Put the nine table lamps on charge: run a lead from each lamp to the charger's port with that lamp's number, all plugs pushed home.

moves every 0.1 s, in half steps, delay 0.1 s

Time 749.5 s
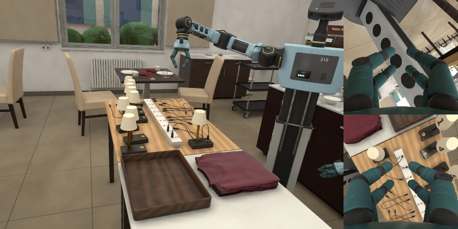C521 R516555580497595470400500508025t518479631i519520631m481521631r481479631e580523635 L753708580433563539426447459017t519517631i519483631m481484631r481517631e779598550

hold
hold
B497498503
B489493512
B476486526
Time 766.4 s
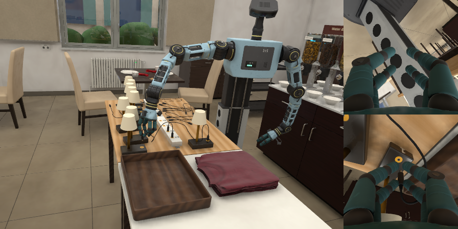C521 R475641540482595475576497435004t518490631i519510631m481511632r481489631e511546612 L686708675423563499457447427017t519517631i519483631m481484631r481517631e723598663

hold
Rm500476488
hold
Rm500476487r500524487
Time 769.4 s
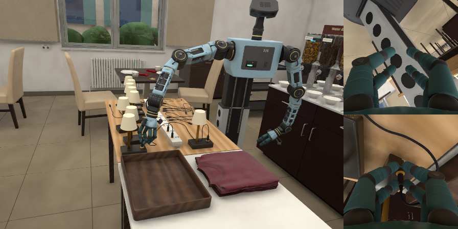C521 R476651542482595476575498434004t518490631i519510631m481511631r481489631e514552608 L686708675422563499458447427017t519517631i519483631m481484631r481517631e723598663

hold
R500512500m500471483
R502508502m500470483
R502500502
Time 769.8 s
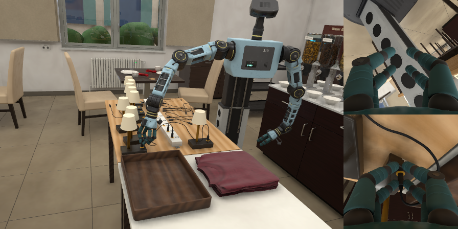C521 R476652542482595476575498434004t518490631i519510631m481511631r481489631e515553607 L686708675422563499458447427017t519517631i519483631m481484631r481517631e723598663

R502492500r500529484
R502490500
R502490500
Rm500470482
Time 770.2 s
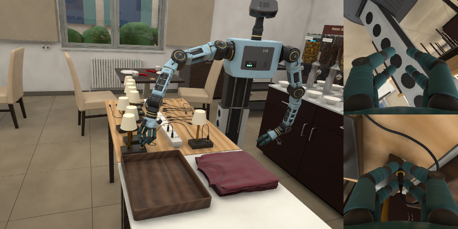C521 R476652542482596477575498434004t518490631i519510631m481511631r481489632e514552608 L686708675423563499457447427017t519517631i519483631m481484631r481517631e723598663

Rr500530483
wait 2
Rm500469482
Rr500531482
R502498502m500469481
R502500502t500494500i500506500m500475483r500526484
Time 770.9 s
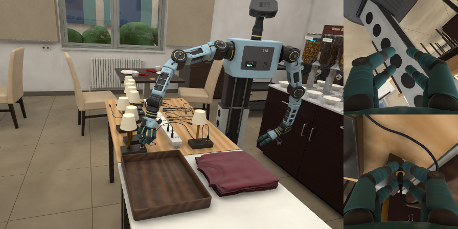C521 R476652542482596478575498434004t518490631i519510631m481511632r481488632e514552608 L686708675423563499457447427017t519517631i519483631m481484631r481517631e723598663

R502502502t500483500i500517500m500487488r500514488
Rm500490488r500511489
R502498502m500492490r500509490
Rm500494493r500506493
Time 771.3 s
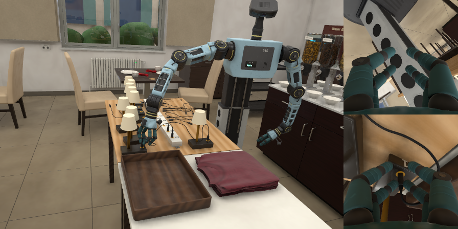C521 R476653542482596478575498434033t518475631i519524631m481512628r481488628e514553607 L686708675423563499457447427017t519517631i519483631m481484631r481517631e723598663

Rm500497496r500504496
Rm500499498r500501498
Rm500504501r500496501
R502500502m500511505r500491504
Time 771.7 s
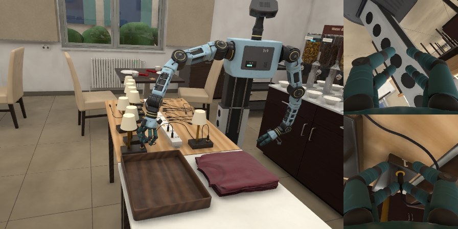C521 R476652542482596477575498434038t518473631i519527631m481510623r481490624e514552608 L686708675423563499457447427017t519517631i519483631m481484631r481517631e723598663

R502494502m500514507r500486506
R503484504m500513506r500487505
R509462509
R512438514r500495502
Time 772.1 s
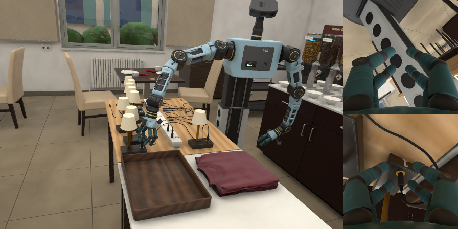C521 R476651542482596477575498434038t518473631i519527631m481524630r481476630e513551609 L686708675423563499457447427017t519517631i519483631m481484631r481517631e723598663

R516408518500498500500
R518386520500494502500
R520368521499490504500
R524360519498490504500t500505500i500495500m500495500r500505500e479444586
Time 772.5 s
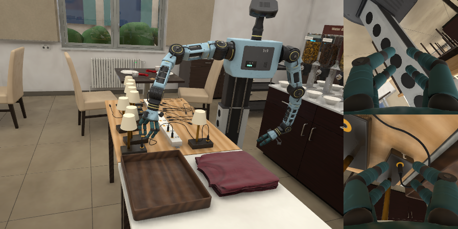C521 R478637544482596477576499435038t518473631i519527631m481526631r481473631e509541619 L686708675423563499457447427017t519517631i519483631m481484631r481517631e723598663

R524356519498492504500e485454585
R520356521498496504500t500505500i500495500r500505500e491466582
R512362520498500504500t500503499i500495499m500495499r500505499
R502376516498504502500t500508497i500488496m500488496r500513496
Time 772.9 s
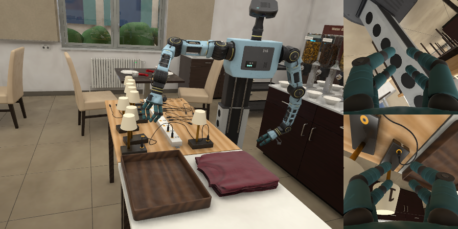C521 R481617547480595475579500438029t518478631i519523631m481522631r481477631e507535629 L686708675423563499457447427017t519517631i519483631m481484631r481517631e723598663

R494398513498506502500t500501500i500499500m500499500r500501500
R489422509500508500500t500498501m500503501r500497501
R489450505i500505502
Rr500497501
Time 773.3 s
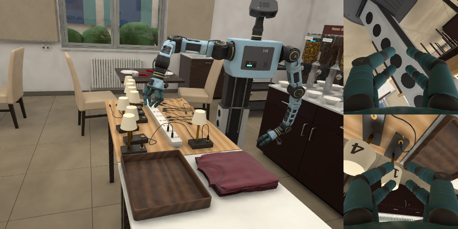C521 R481600549479594474577500436021t518481631i519518630m481518630r481482630e507533637 L686708675423563499457447427017t519517631i519483631m481484631r481517631e723598663

hold
hold
hold
hold
R502488500e500492500 L502490500e500490500
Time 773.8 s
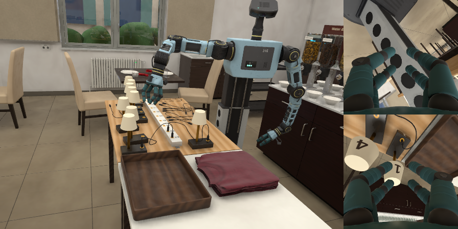C521 R480597549479594474576500435026t518479631i519521631m481521631r481479631e507532637 L686708675423563499457447427017t519517631i519483631m481484631r481517631e723598663

R502472500e500474500 L502474500e500474500
R502456500e500458502 L502458500e502456500
R502450502e500450500 L500450500e496450499
R502456502e500456502 L500456502e496456499
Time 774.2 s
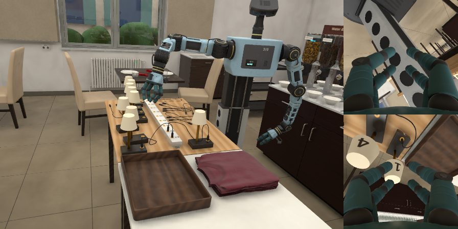C521 R480593549479594474576500435026t518479631i519521631m481521631r481479631e507528637 L686703675423563499457447427017t519517631i519483631m481484631r481517631e723593663

Le496472499
R502486500
hold
hold
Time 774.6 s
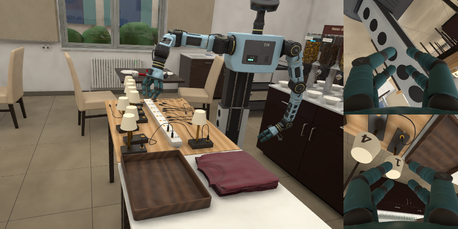C521 R480588549479594474576500435026t518479631i519521631m481521631r481479631e507524637 L686699675423563499457447427017t519517631i519483631m481484631r481517631e723589663

hold
R504498502 L502500500
R507504509504492497500
R510512517509484493500
R514524530518476488500
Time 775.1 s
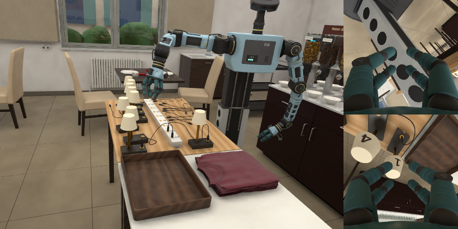C521 R480588549479594475577500436026t518479631i519521631m481521631r481479631e507524637 L686699675423563499457447427017t519517631i519483631m481484631r481517631e723589663

R517534541522468485500
R518542551526464483500
R519546557528460484500
R520546561530460486500
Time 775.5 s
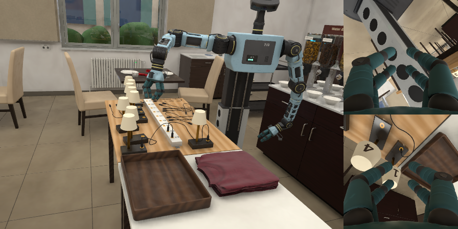C521 R483594556491598484587500450026t518479631i519521631m481521631r481479631e507524637 L686699675423563499457447427017t519517631i519483631m481484631r481517631e723589663

R522546565530458488500
R523544570530458490500
R525542574529456492500
R524542576529456494500
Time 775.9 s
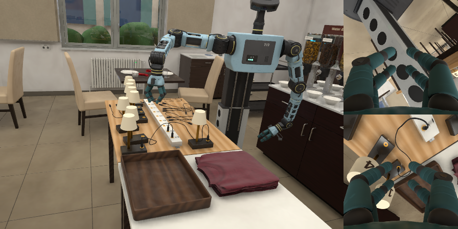C521 R486602566499600499596500472026t518479631i519521631m481521631r481479631e507524637 L686699675423563499457447427017t519517631i519483631m481484631r481517631e723589663

R526540578529456496500
R526540578529456498500
R526540578528456500500
R526540578528454500500
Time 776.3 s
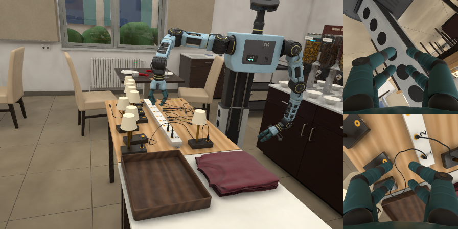C521 R490609579500599514600501496026t518479631i519521631m481521631r481479631e507523639 L686699675423563499457447427017t519517631i519483631m481484631r481517631e723589663

R528540578528454502500
R528538578528454504500
R528538578528454506500
R528538578525454507500e501494508
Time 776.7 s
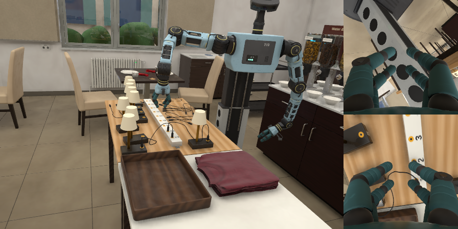C521 R494615591493596528598501521026t518479631i519521631m481521631r481479631e508521640 L686699675423563499457447427017t519517631i519483631m481484631r481517631e723589663

R528538578525454509500e500500502
R530538577525454509500 Le500500500
R530536577523454511500
R531536575523454513500
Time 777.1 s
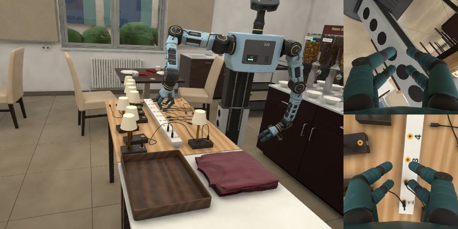C521 R498621604480591538589501545026t518479631i519521631m481521631r481479631e508521640 L686699675423563499457447427017t519517631i519483631m481484631r481517631e722589663

R531536573520454515500
R531536573520454515500
R531536571518454514500
R529536570518454516500
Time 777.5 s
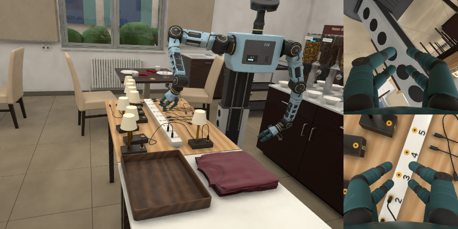C521 R502626614465585541577501564026t518479631i519521631m481521631r481479631e508521638 L686699675423563499457447427017t519517631i519483631m481484631r481517631e723589663

R529536570516454518500
R529536568516454520500
R530534566514454520500
R528534564511454522500
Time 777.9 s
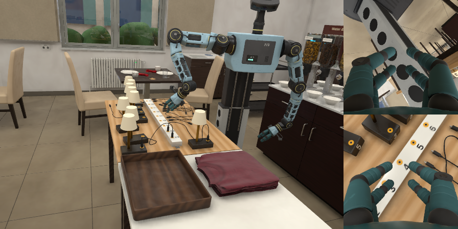C521 R506632625448576537558500581026t518479631i519521631m481521631r481479631e507525633 L686699675423563499457447427017t519517631i519483631m481484631r481517631e723589663

R528532562511454522500
R526532562509454523500
R525530560509454523500
R521530555507454525500
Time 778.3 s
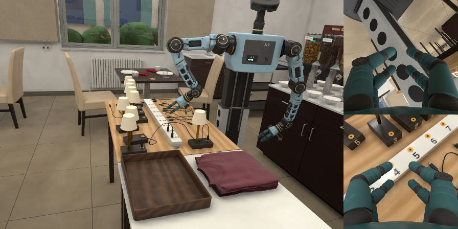C521 R510638636429565525533500594026t518479631i519521631m481521631r481479631e509539622 L686699675423563499457447427017t519517631i519483631m481484631r481517631e723589663

R519530553505454525500
R518530551503454527500
R516528550503454527500
R514528548501456526500
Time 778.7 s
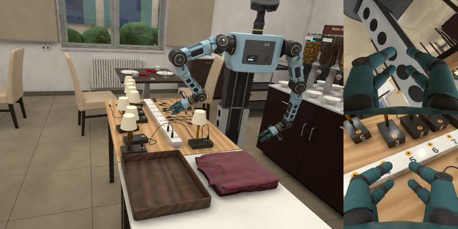C521 R512642643417555509511500599026t518479631i519521631m481521631r481479631e514553617 L686699675423563499457447427017t519517631i519483631m481484631r481517631e723589663

R512528546499456526500
R507528541497458524500
R503526537497462522500
R498524528497468520500
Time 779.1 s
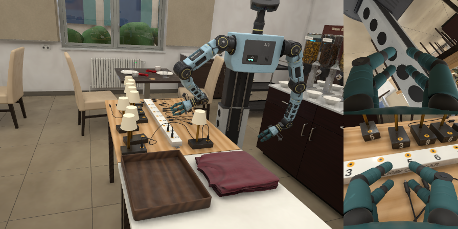C521 R513647651410541485484500599026t518479631i519521631m481521631r481479631e526573619 L686699675423563499457447427017t519517631i519483631m481484631r481517631e723589663

R497520522498474516500
R496514514
hold
hold
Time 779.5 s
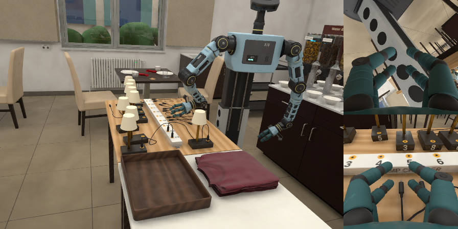C521 R513650654410533472471500596026t518479631i519521631m481521631r481479631e531580623 L686699675423563499457447427017t519517631i519483631m481484631r481517631e723589663

hold
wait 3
R500502498
hold
hold
